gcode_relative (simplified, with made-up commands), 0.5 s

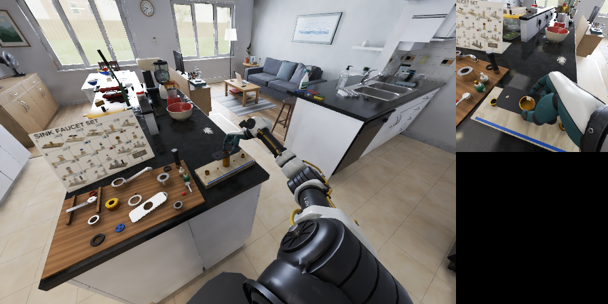R 527 -482 133, 10 53 -84, 99 -14 3, 28, tips 15 16 124, 16 72 126, 6 46 63, -10 43 56, -22 41 51. Base. Head -42 38. Camera 58 -64 624, 58 -52 -63, -67 -74 0

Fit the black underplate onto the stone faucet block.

G91 G1 X0.0 Y-0.1 Z-12.1 A0.0 B0.0 C0.0 S12.5
